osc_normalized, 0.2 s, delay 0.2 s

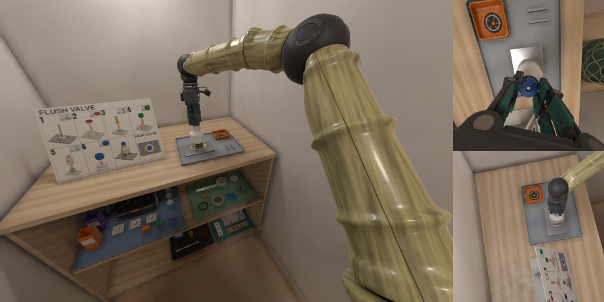R 856 91 173, 0 0 -100, -99 12 0, 30. Base. Camera 139 -7 450, 84 -7 -54, -8 -100 0

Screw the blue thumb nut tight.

[0.000, 0.000, 0.000, 0.000, 0.010, -0.002, -0.26, 0.000, 0.000, 0.000]
